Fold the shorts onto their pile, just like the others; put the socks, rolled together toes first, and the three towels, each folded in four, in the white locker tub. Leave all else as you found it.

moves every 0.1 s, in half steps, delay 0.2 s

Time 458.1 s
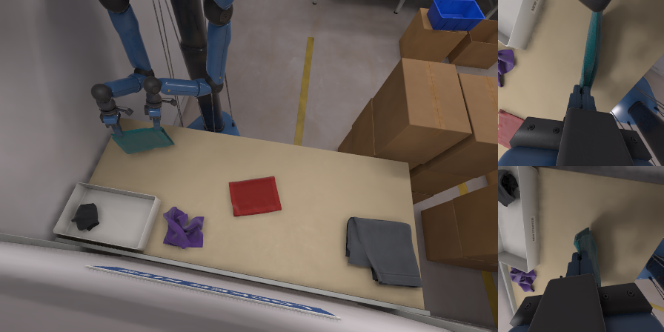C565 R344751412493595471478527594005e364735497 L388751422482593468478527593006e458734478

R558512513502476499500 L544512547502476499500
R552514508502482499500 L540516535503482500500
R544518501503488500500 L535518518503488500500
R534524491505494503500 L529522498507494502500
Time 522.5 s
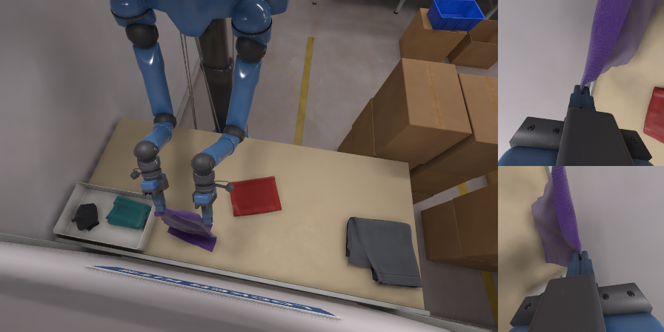C565 R418721309512567426482429432005e404730417 L463721297503568427519571568005e485730399

R490464490491490502500 L491464505491490502500
R493478495496494501500 L495480504
L498492501498498501500
hold
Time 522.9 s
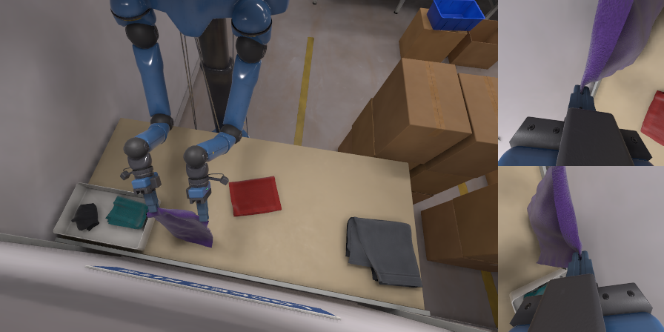C565 R415713307517562423488424436005e402728413 L461713298508564423513576564005e482728398

hold
hold
hold
hold
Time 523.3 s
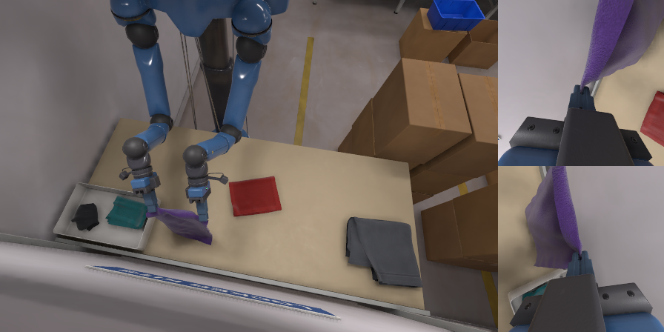C565 R415713307517562423488424436005e401727413 L461712298508563423512576564005e481728398

hold
hold
hold
hold
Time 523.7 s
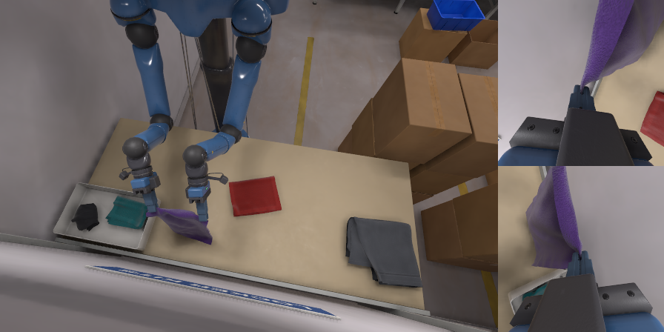C565 R415713307517562423488424436005e401728413 L461712298508563423512576564005e481728398

hold
hold
hold
hold
